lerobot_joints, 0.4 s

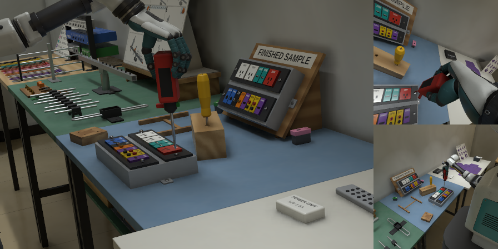R joints 27 44 80 28 -76 21, 518 -566 233, -1 1 -100, 88 -48 -1, 36, tips 18 20 124, 21 72 126, 4 72 125, -13 67 121, -27 68 110. Torso joints 443. Base. Camera 50 -1808 455, 36 90 -25, 91 -40 -10
{"j1.pos": 27.0, "j2.pos": 43.9, "j3.pos": 80.4, "j4.pos": 27.9, "j5.pos": -75.9, "j6.pos": 21.1, "grip.pos": 38, "thumb_x.pos": 18.4, "thumb_y.pos": 20.5, "thumb_z.pos": 124.5, "index_x.pos": 20.8, "index_y.pos": 72.0, "index_z.pos": 125.6, "middle_x.pos": 4.1, "middle_y.pos": 71.6, "middle_z.pos": 125.4, "ring_x.pos": -12.8, "ring_y.pos": 67.1, "ring_z.pos": 121.5, "little_x.pos": -27.3, "little_y.pos": 67.8, "little_z.pos": 109.5, "t1.pos": 443.0, "forward.pos": 0.0, "left.pos": 0.0, "turn_left.pos": 0.0}

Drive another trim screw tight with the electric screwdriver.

{"j1.pos": 26.9, "j2.pos": 43.9, "j3.pos": 80.2, "j4.pos": 27.9, "j5.pos": -75.7, "j6.pos": 21.1, "grip.pos": 22, "thumb_x.pos": 19.5, "thumb_y.pos": 48.6, "thumb_z.pos": 115.5, "index_x.pos": 20.3, "index_y.pos": 56.6, "index_z.pos": 121.6, "middle_x.pos": 4.1, "middle_y.pos": 63.6, "middle_z.pos": 123.4, "ring_x.pos": -12.5, "ring_y.pos": 64.0, "ring_z.pos": 120.9, "little_x.pos": -27.3, "little_y.pos": 67.6, "little_z.pos": 109.5, "t1.pos": 443.0, "forward.pos": 0.0, "left.pos": -0.1, "turn_left.pos": 0.0}
